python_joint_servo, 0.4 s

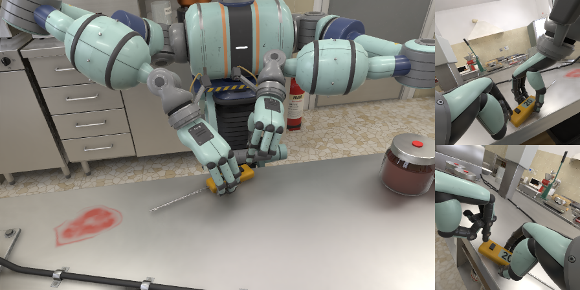R joints -48 136 46 124 -102 31 -117, 493 -108 16, -6 18 -98, 89 45 3, 32, tips 15 23 124, 21 70 125, 5 69 125, -12 68 122. L joints 92 25 -90 133 -148 87 -69, 468 -49 37, 30 -35 -89, -94 3 -33, 0, tips 21 -44 80, 17 -47 124, 6 -44 74, -10 -40 66. Torso joints 257. Camera 973 -162 433, -82 8 -57, 13 99 -5
right.servo_j([-0.831, 2.378, 0.801, 2.159, -1.776, 0.542, -2.046])
right.gripper.move(0.032)
right.move_thumb(0.015, 0.023, 0.124)
right.move_index(0.021, 0.070, 0.125)
right.move_middle(0.005, 0.069, 0.125)
right.move_ring(-0.012, 0.068, 0.122)
left.servo_j([1.607, 0.439, -1.577, 2.313, -2.591, 1.516, -1.204])
left.gripper.move(0.000)
left.move_thumb(0.021, -0.044, 0.080)
left.move_index(0.017, -0.047, 0.124)
left.move_middle(0.006, -0.044, 0.074)
left.move_ring(-0.010, -0.040, 0.066)
torso.move(0.257)

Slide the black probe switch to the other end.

right.servo_j([-0.810, 2.375, 0.802, 2.159, -1.738, 0.547, -2.071])
right.gripper.move(0.036)
right.move_thumb(0.015, 0.020, 0.124)
right.move_index(0.021, 0.071, 0.125)
right.move_middle(0.005, 0.072, 0.125)
right.move_ring(-0.012, 0.070, 0.121)
left.servo_j([1.634, 0.479, -1.549, 2.353, -2.546, 1.522, -1.214])
left.move_index(0.017, -0.048, 0.125)
left.move_middle(0.006, -0.044, 0.075)
